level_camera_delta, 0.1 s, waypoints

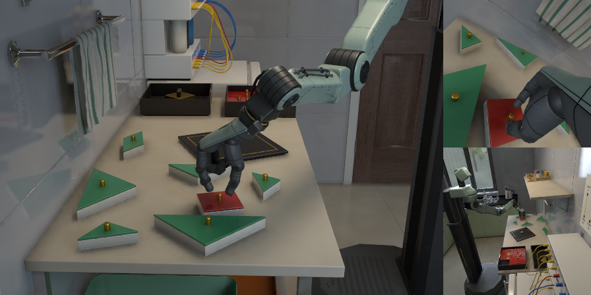R -7 472 1037, 0 100 0, -91 0 42, 16, tips 20 31 148, 21 79 150, 8 53 89, -13 48 80. Base. Camera 1332, 0 34 94, 100 0 0

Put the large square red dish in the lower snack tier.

R500507500500500500496t500502500i500498500m500500500r500500500
